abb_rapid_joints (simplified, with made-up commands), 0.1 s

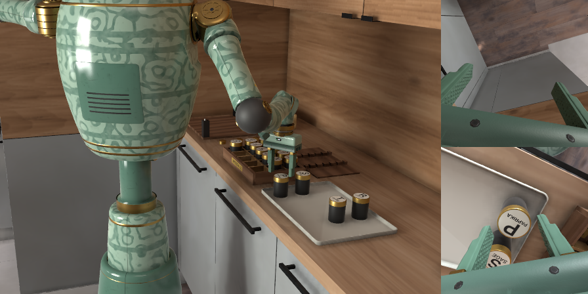R joints -44 25 28 124 70 -107 51, 127 -436 89, 0 -1 -100, 41 91 -1, 62. L joints 97 66 -94 102 130 -112 73, 425 369 364, 0 0 -100, 0 100 0, 110. Torso joints 585. Base. Camera -1503 -577 674, 93 19 -30, 21 -98 1
T_ROB_R: MoveAbsJ [-44.4,24.6,28.1,124.4,69.9,-106.7,51.2], v10, fine, tool0;
T_ROB_R: g_MoveTo 61.7;
T_ROB_L: MoveAbsJ [97.3,66.2,-93.9,102.4,129.6,-111.8,72.6], v10, fine, tool0;
T_ROB_L: g_MoveTo 110.0;
Set_torso [584.5];
Set_base [0.0,0.0,0.0];

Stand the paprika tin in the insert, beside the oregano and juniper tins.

T_ROB_R: MoveAbsJ [-43.4,23.5,26.6,121.5,66.9,-103.8,48.7], v150, fine, tool0;
